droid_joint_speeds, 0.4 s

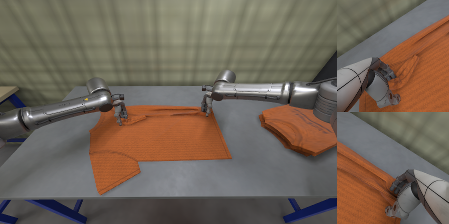R joints 77 53 -88 91 74 -56 63, 723 -214 834, -30 10 -95, 95 0 -30, 44, tips 14 21 134, 25 81 135, 6 81 136, -11 81 131. L joints 57 60 -63 107 63 -70 63, 655 247 834, -30 -10 -95, -95 0 30, 44, tips 14 -21 134, 24 -81 135, 6 -81 135, -11 -81 131. Torso joints 660. Base. Head 0 42. Camera 140 0 1365, 74 0 -67, 0 -100 0

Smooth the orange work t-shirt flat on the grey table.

[-0.08, 0.10, -0.09, 0.26, -0.65, 0.11, 0.42, 0.57, 0.000, 0.000, 0.000, 0.000, 0.000, 0.000, 0.000, 0.000, 0.000, 0.000, 0.000, 0.000, -0.14, 0.05, -0.04, 0.22, -0.55, 0.08, 0.23, 0.57, 0.000, 0.000, 0.000, 0.000, 0.000, 0.000, 0.000, 0.000, 0.000, 0.000, 0.000, 0.000, 0.001, 0.000, 0.000, 0.000, 0.00, 0.00]
